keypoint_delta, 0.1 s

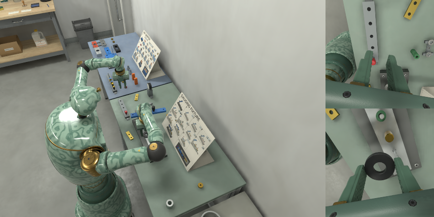R -118 1096 859, 0 100 -1, 97 0 22, 47. L -308 1040 1253, 0 100 -1, 99 0 12, 24. Base. Camera 1252, -1 71 70, 100 2 0

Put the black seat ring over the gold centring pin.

R515544524510501505491500500 L500500500500499499500500499 B500500500
